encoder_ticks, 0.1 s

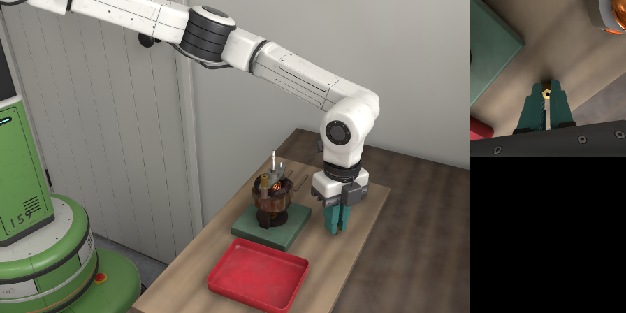R joints -55 67 88 45 -72 -74 31, 872 276 40, 1 0 -100, 38 93 0, 12. Torso joints 527. Camera 1235 -386 677, -58 61 -54, 74 68 -3
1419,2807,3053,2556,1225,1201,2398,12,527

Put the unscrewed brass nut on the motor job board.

1419,2805,3054,2556,1226,1201,2398,24,527
